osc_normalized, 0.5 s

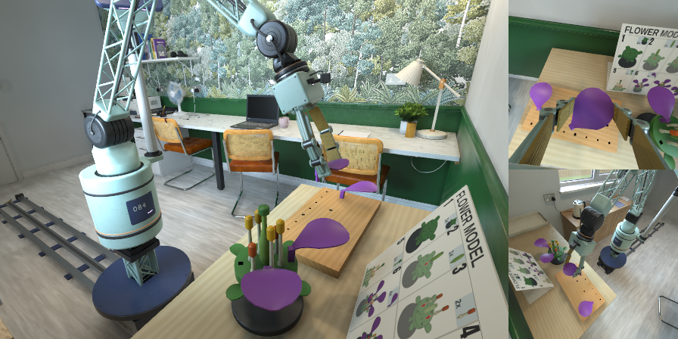R 927 102 247, 43 3 -90, 3 -100 -3, 91. Camera 1133 -546 493, -53 76 -37, 83 56 -4

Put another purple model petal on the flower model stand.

[-0.203, -0.605, 0.258, -0.019, -0.001, -0.770, 0.07]
